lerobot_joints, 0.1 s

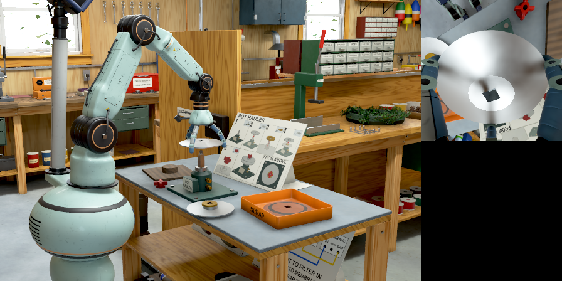R joints -8 18 108 -1 50 -25, 450 67 186, -1 0 -100, 83 56 0, 142, tips 0 -90 140, 78 45 140, -78 44 140. Torso joints 313. Base. Camera -618 -1592 615, 55 81 -20, 83 -56 -1
{"j1.pos": -8.4, "j2.pos": 17.7, "j3.pos": 107.9, "j4.pos": -0.8, "j5.pos": 49.8, "j6.pos": -25.0, "grip.pos": 100, "thumb_x.pos": 0.0, "thumb_y.pos": -90.4, "thumb_z.pos": 140.4, "index_x.pos": 78.2, "index_y.pos": 44.5, "index_z.pos": 140.3, "middle_x.pos": -78.2, "middle_y.pos": 44.1, "middle_z.pos": 140.1, "t1.pos": 313.4, "forward.pos": 0.0, "left.pos": 0.0, "turn_left.pos": 0.0}

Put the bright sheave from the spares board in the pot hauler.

{"j1.pos": -8.4, "j2.pos": 18.3, "j3.pos": 108.7, "j4.pos": -1.0, "j5.pos": 48.6, "j6.pos": -24.8, "grip.pos": 100, "thumb_x.pos": 0.0, "thumb_y.pos": -60.9, "thumb_z.pos": 149.9, "index_x.pos": 36.6, "index_y.pos": 21.5, "index_z.pos": 150.7, "middle_x.pos": -37.4, "middle_y.pos": 21.5, "middle_z.pos": 150.7, "t1.pos": 313.6, "forward.pos": 0.1, "left.pos": 0.0, "turn_left.pos": 0.0}
